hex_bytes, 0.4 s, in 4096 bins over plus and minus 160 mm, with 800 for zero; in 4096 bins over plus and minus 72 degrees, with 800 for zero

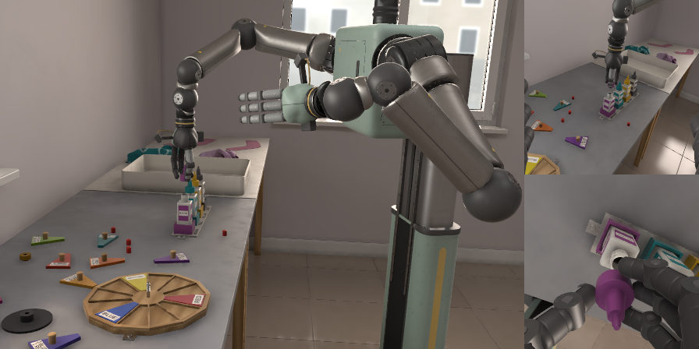R -221 392 1631, 1 100 0, -43 1 90, 27, tips 0 -21 145, 23 14 145, 0 24 148, -23 12 145. L 33 123 1158, -50 16 85, 86 -4 51, 126, tips 0 76 145, 23 -74 147, 0 -74 147, -23 -74 147. Base. Camera 585, 1 23 97, 100 -4 0

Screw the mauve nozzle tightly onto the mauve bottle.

7F18749907FE808798E8180080D7FB8008008008007E67F18008008007FD7FB7FB800800800000800800800800800800800800800800800800800800800
